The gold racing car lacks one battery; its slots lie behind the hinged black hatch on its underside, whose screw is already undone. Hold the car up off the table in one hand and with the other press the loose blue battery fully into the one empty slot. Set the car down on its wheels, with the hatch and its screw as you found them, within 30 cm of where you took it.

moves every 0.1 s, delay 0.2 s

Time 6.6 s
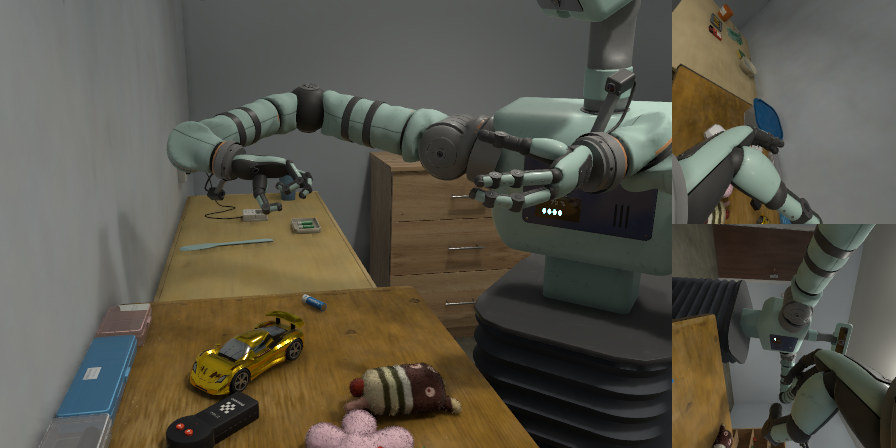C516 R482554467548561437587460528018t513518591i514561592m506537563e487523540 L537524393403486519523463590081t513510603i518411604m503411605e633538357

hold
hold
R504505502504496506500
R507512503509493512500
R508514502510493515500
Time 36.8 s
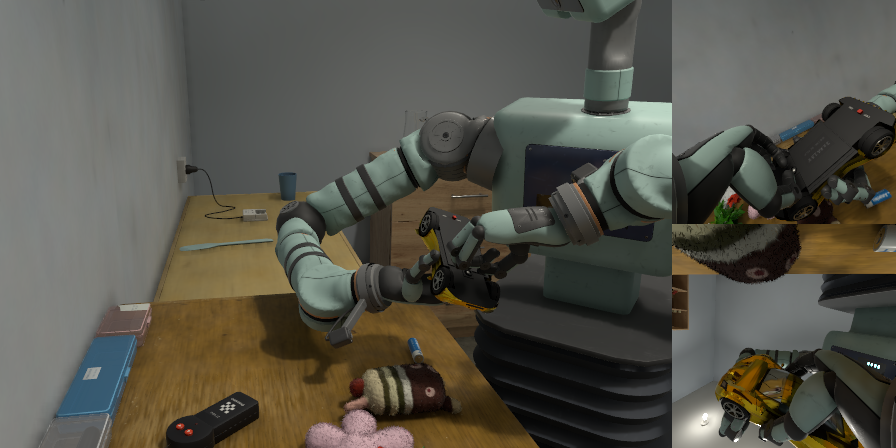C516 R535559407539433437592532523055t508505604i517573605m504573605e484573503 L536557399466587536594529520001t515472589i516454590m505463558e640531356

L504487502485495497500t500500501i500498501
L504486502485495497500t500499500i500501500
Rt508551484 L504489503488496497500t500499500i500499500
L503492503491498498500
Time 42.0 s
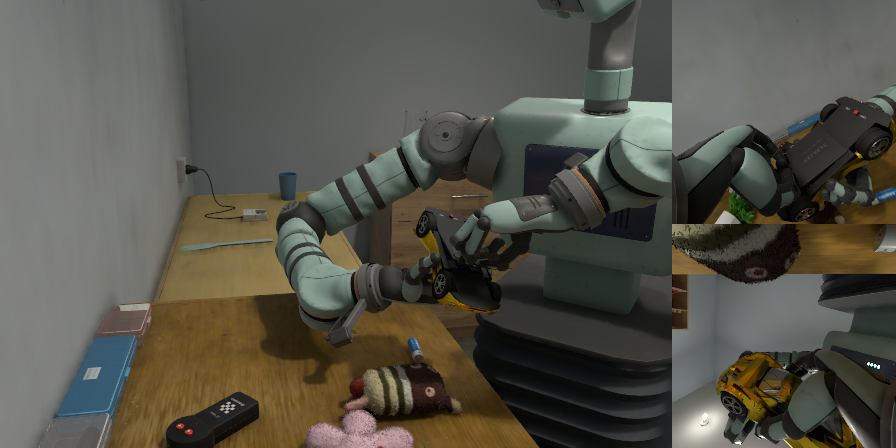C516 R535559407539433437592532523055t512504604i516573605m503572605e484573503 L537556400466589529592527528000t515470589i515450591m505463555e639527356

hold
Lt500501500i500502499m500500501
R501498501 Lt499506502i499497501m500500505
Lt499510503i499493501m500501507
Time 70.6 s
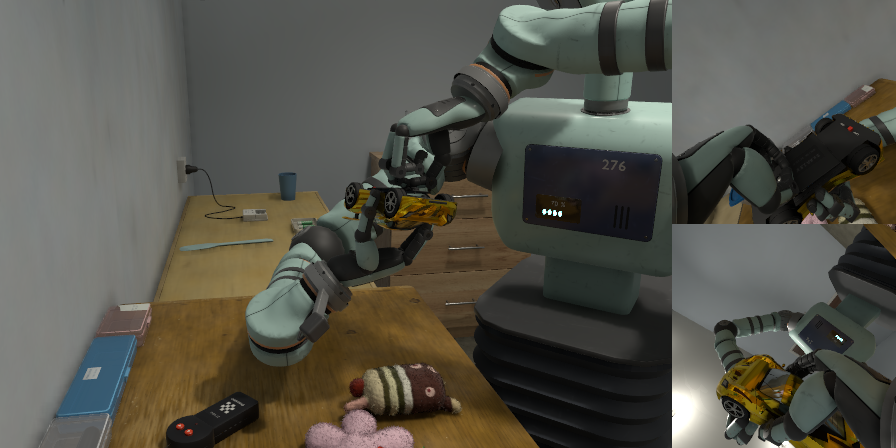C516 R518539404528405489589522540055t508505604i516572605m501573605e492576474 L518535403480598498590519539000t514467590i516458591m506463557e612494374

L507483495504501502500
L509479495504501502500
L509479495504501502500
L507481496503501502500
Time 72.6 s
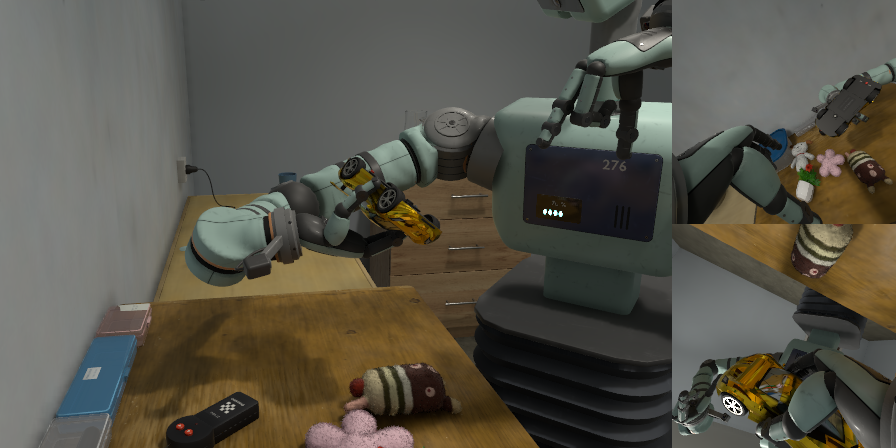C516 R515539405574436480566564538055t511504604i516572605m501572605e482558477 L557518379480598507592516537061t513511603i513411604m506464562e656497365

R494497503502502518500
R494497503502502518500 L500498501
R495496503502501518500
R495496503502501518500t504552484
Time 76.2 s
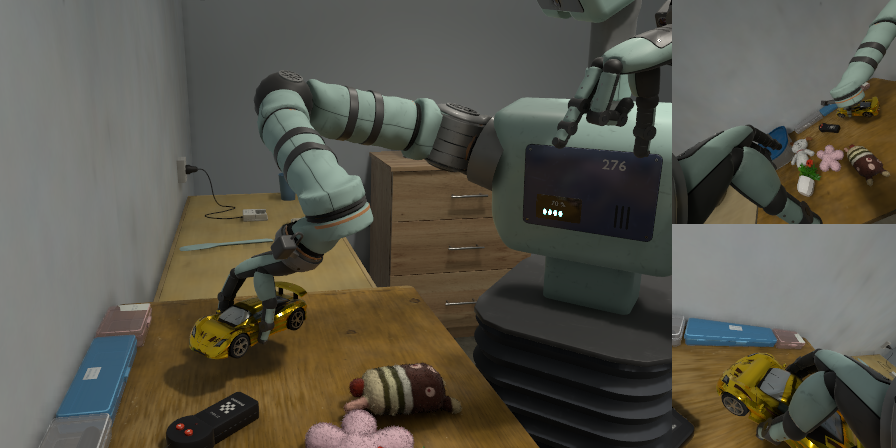C516 R469584418477595479424495564055t510504604i516572605m501572605e479515478 L559518378481598508592515536061t513511603i513411604m506464562e659497366

R501499502e500503498
Re501501497
hold
hold
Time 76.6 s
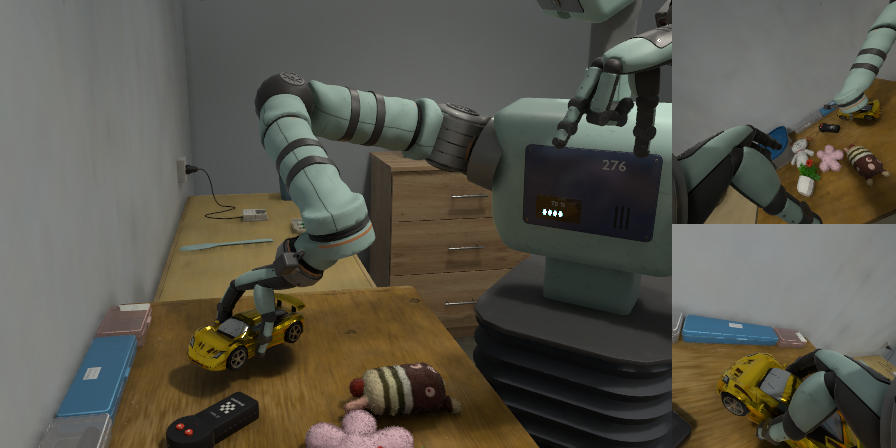C516 R468587418474594479424494564055t510504604i516572605m501572605e480516476 L559518378481598508592515536061t513511603i513411604m506464562e659497366

R501506501e501503495
R501513501e502504492
R501513501e502502493
R501509501e502501494
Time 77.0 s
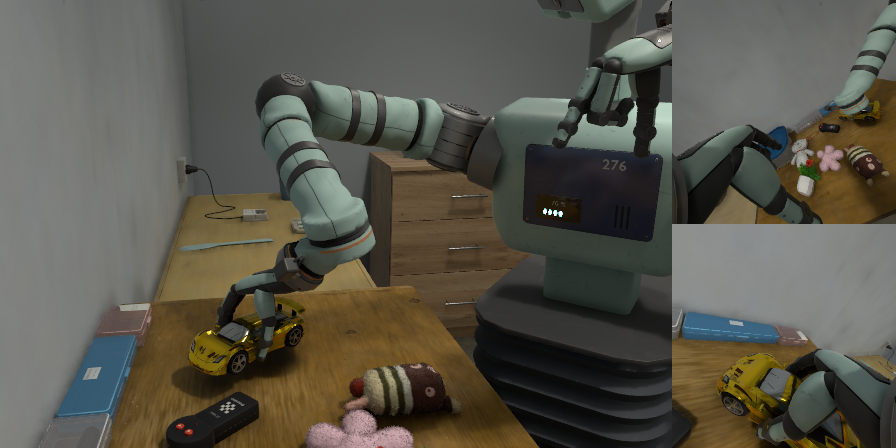C516 R468589418474594479424493564055t510504604i516572605m501572605e480516475 L559518378481598508592515536061t513511603i513411604m506464562e659497366

R501507501e502502494
R501504501e501503496
Re501501497
R501500501
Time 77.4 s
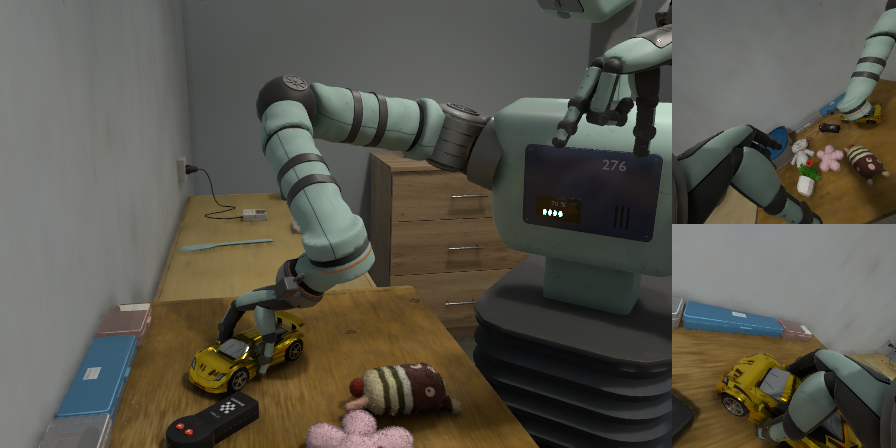C516 R468594418475594479424494564055t510504604i516572605m501572605e481517473 L559518378481598508592515536061t513511603i513411604m506464562e659497366

hold
hold
hold
hold
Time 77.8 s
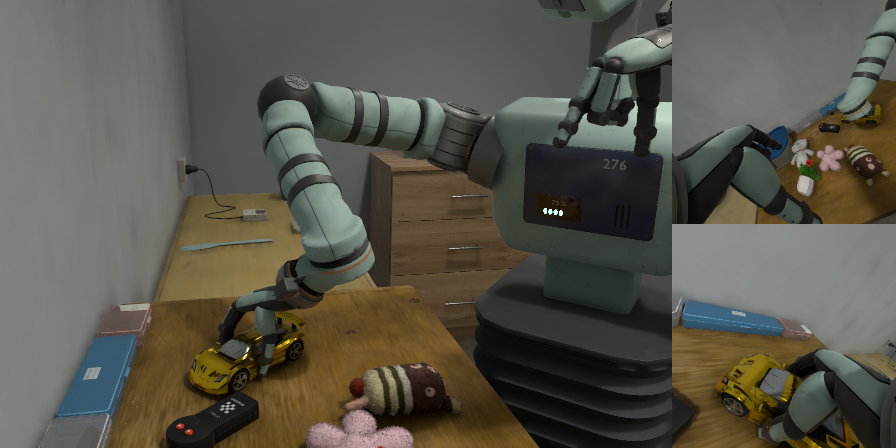C516 R468594418475594479424494564055t510504604i516572605m501572605e481517473 L559518378481598508592515536061t513511603i513411604m506464562e659497366

hold
L500498501
hold
hold
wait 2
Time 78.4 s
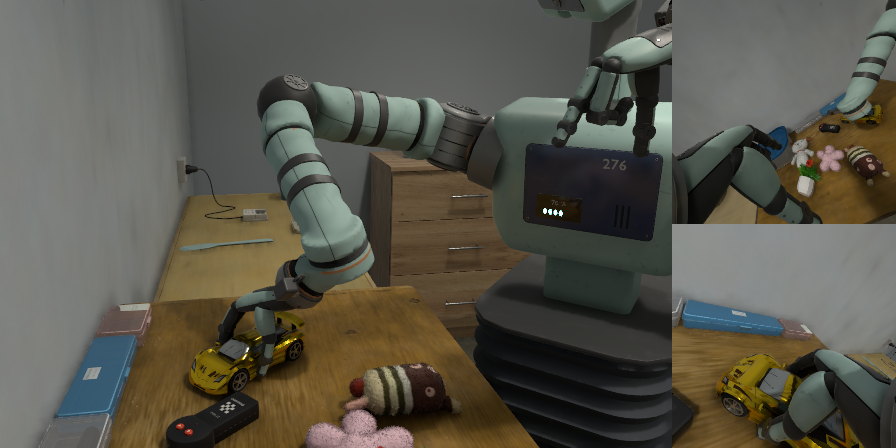C516 R468594418475595479424494564055t511504604i516572605m501572605e481517473 L559518378481598508592515536061t513511603i513411604m506464562e659497366

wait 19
R501498501500500500500
hold
hold
hold
Rt502536494i502474496m501485498
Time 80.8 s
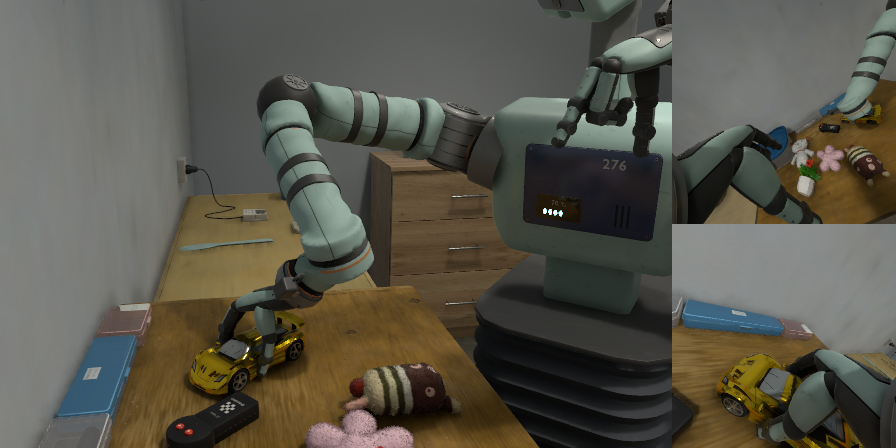C516 R468594418475595479424495564055t510504604i516572605m501572605e481517473 L559518378481598508592515536061t513511603i513411604m506464562e659497366

Rt500509500i501494500m500496500
Rt500499500i499500500m500501500
R500499500t500499500i499501500m499501500
Rt500499500i499501500m499502500
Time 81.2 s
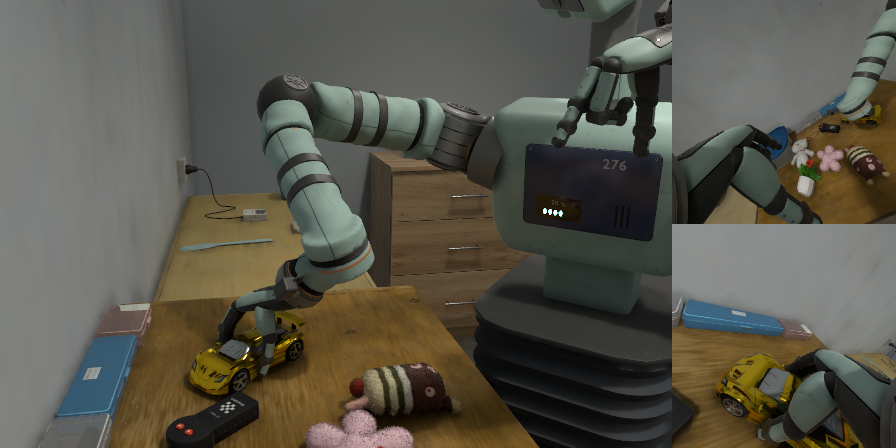C516 R468594418475595479424494564057t510503604i517573605m502572605e481517473 L559518378481598508592515536061t513511603i513411604m506464562e659497366

Rt500499500i500501500m500502500
Rt501495500i500506500m501506500
Rt502490500i501512500m501511500
Rt502489499i502512499m501513500
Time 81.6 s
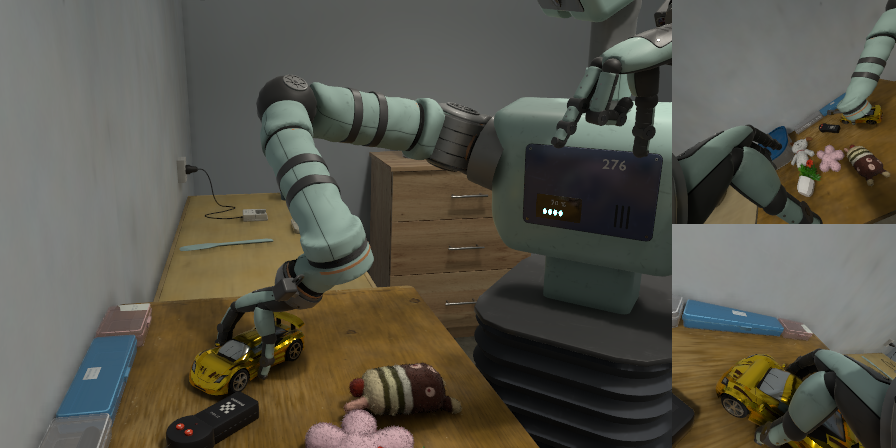C516 R468594418475595479424494564062t510501604i515576605m501575605e481517473 L559518378481598508592515536061t513511603i513411604m506464562e659497366

Rm501509500
Rt501498500
Rm501501500
R501495502
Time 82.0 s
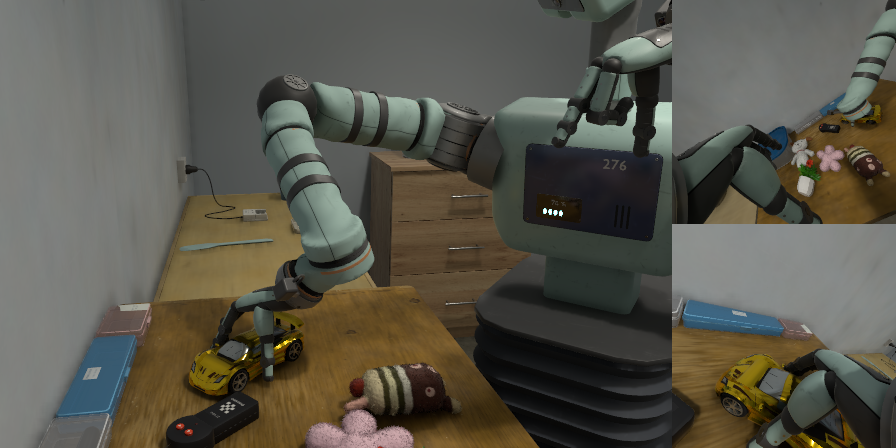C516 R468594418475595479424494564081t512489603i517588605m502588605e481517473 L559518378481598508592515536061t513511603i513411604m506464562e659497366

R503486503
R507475507
R513466514
R520463521
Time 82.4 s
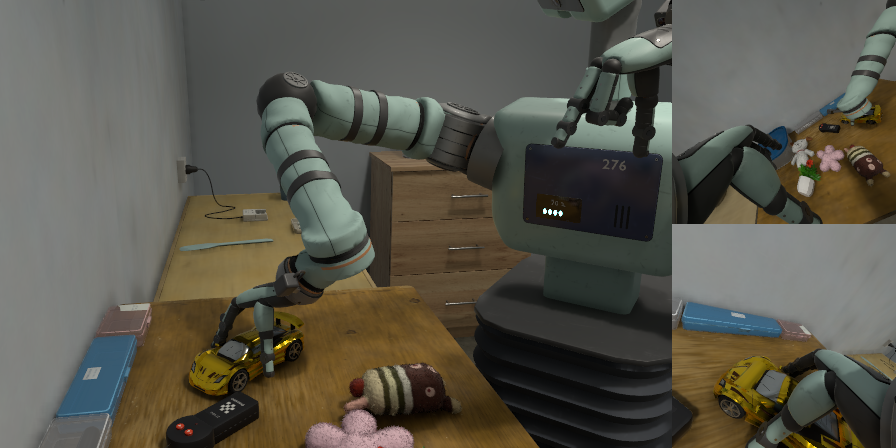C516 R468592418475595479424494564081t513489603i517587605m503589605e481515473 L559518378481598508592515536061t513511603i513411604m506464562e659497366

R526467527
R527474530
R522482525
R516488517
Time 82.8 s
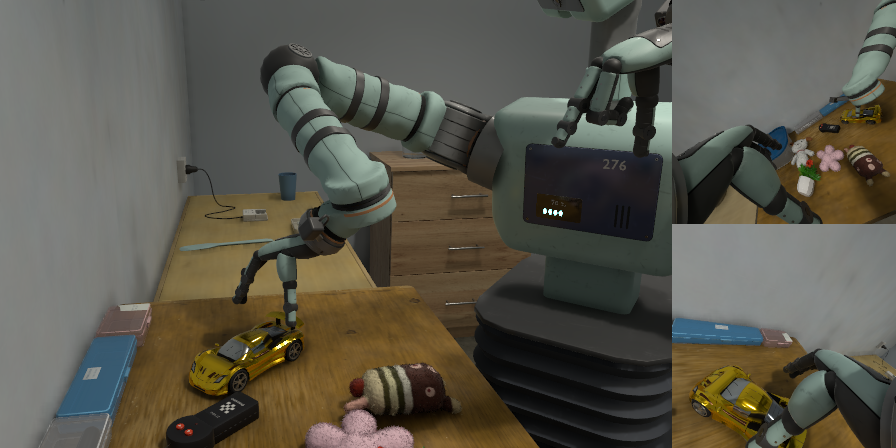C516 R477577426475594478423494564081t513490603i517587605m503589605e482504481 L559518378481598508592515536061t513511603i513411604m506464562e659497366

R508494509
R502497503501500500500
hold
hold
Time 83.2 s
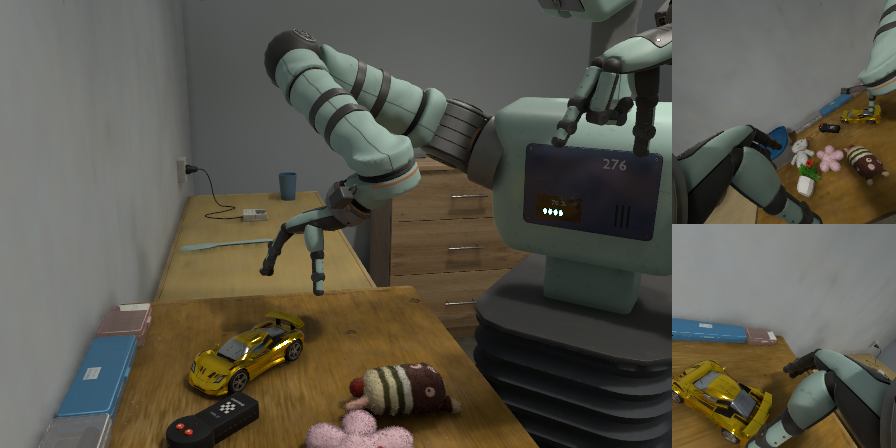C516 R484572434475594479424494564081t513489603i517587605m503589605e483500486 L559518378481598508592515536061t513511603i513411604m506464562e659497366

R501499501
hold
hold
R500499501
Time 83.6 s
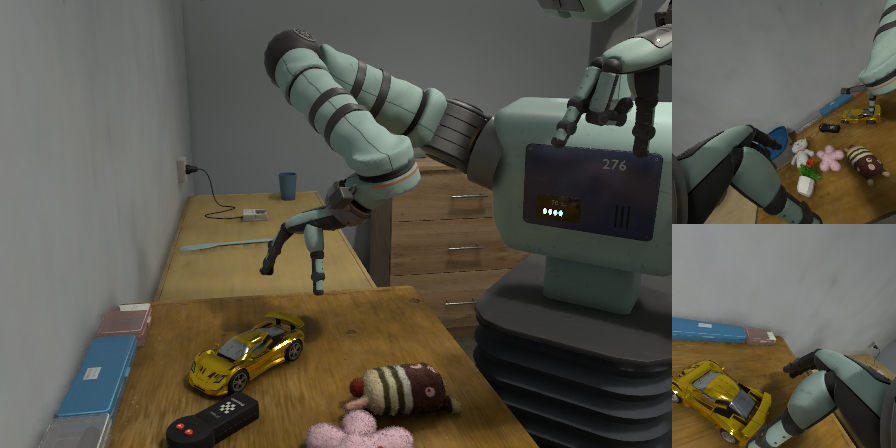C516 R483572434475595479424494564081t513489603i517587605m503589605e483500486 L559518378481598508592515536061t513511603i513411604m506464562e659497366

hold
hold
hold
hold
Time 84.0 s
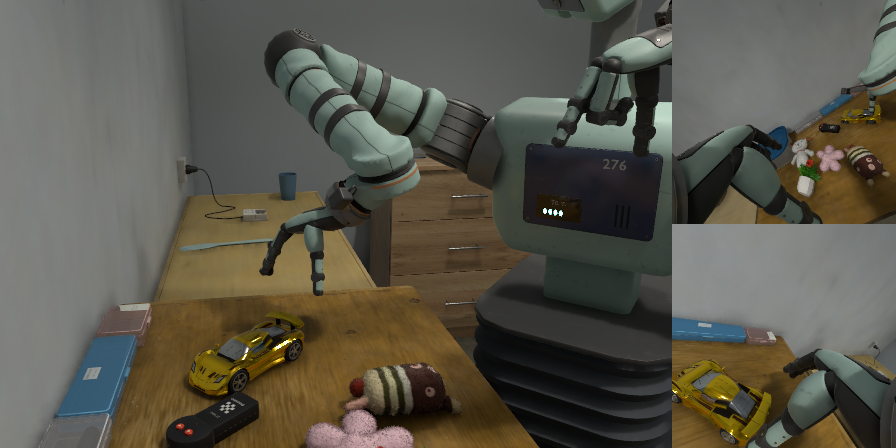C516 R483572434475595479424494564081t513489603i517587605m503589605e483500486 L559518378481598508592515536061t513511603i513411604m506464562e659497366

hold
hold
hold
hold
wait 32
done
